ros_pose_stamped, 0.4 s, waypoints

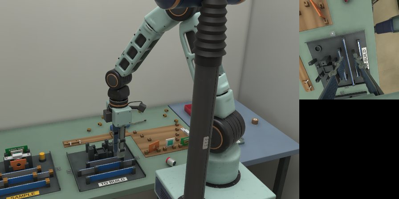R 345 198 90, 1 0 -100, -100 -6 -1, 28. Base. Camera -694 529 803, 83 -36 -43, -38 -92 3
pose: {position: {x: 0.3454, y: 0.1982, z: 0.0897}, orientation: {x: -0.728, y: 0.686, z: -0.002, w: 0.004}}
gripper: {position: 0.0280}
base: {forward: 0.0000, left: 0.0000, turn_left: 0.000}

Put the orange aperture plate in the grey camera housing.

pose: {position: {x: 0.4044, y: 0.0533, z: 0.0965}, orientation: {x: -0.797, y: 0.604, z: -0.003, w: 0.001}}
base: {forward: -0.0002, left: -0.0001, turn_left: 0.000}
